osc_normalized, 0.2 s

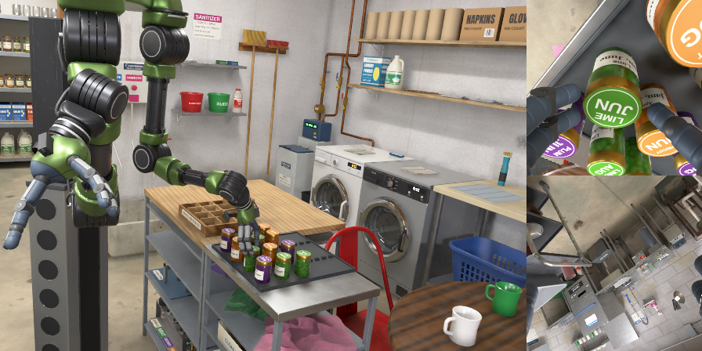R 287 -677 1304, 43 -70 -57, 88 19 43, 126, tips 0 -75 146, 12 74 147, -12 74 147. L 427 163 938, 25 -5 -97, 18 98 0, 55, tips 0 37 145, 12 -36 147, -12 -36 147. Base. Camera 651 -1230 1549, -14 96 -25, 98 17 8

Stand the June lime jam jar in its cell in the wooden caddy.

[0.000, 0.000, 0.000, 0.000, 0.000, 0.000, -1.00, 0.000, 0.000, 0.000, 0.000, 0.000, 0.000, 0.000, 0.000, 0.000, -0.001, -0.002, -0.020, 0.000, 0.000, 0.000, 0.19, 0.000, -0.007, -0.003, 0.000, 0.008, -0.003, 0.000, 0.008, -0.003, 0.000, 0.000, 0.000]
